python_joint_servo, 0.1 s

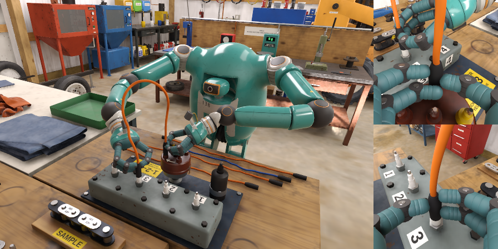R joints 73 40 -54 62 -64 35 -141, 692 -37 142, 46 79 -41, 86 -50 1, 9, tips 0 -15 130, 12 10 130, -12 12 131. L joints 74 50 -68 108 -149 34 -38, 570 -18 149, 64 -64 -42, -71 -70 -1, 3, tips 0 13 130, 12 -14 130, -12 1 124. Torso joints 478. Base. Camera 1149 331 576, -81 -38 -44, -45 89 4
right.servo_j([1.281, 0.699, -0.947, 1.082, -1.112, 0.619, -2.464])
right.gripper.move(0.009)
right.move_thumb(0.000, -0.015, 0.130)
right.move_index(0.012, 0.010, 0.130)
right.move_middle(-0.012, 0.012, 0.131)
left.servo_j([1.289, 0.880, -1.183, 1.882, -2.602, 0.588, -0.656])
left.gripper.move(0.003)
left.move_thumb(0.000, 0.013, 0.130)
left.move_index(0.012, -0.014, 0.130)
left.move_middle(-0.012, 0.001, 0.124)
torso.move(0.478)
base.move(0.000, 0.000, 0.000)

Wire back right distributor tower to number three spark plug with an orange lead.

right.servo_j([1.286, 0.703, -0.954, 1.091, -1.121, 0.617, -2.454])
right.gripper.move(0.000)
right.move_thumb(0.000, -0.004, 0.122)
right.move_index(0.012, 0.001, 0.125)
right.move_middle(-0.012, 0.002, 0.125)
left.servo_j([1.271, 0.878, -1.161, 1.894, -2.625, 0.612, -0.630])
left.gripper.move(0.000)
left.move_thumb(0.000, 0.002, 0.122)
left.move_index(0.012, -0.004, 0.125)
left.move_middle(-0.012, 0.003, 0.122)
torso.move(0.477)
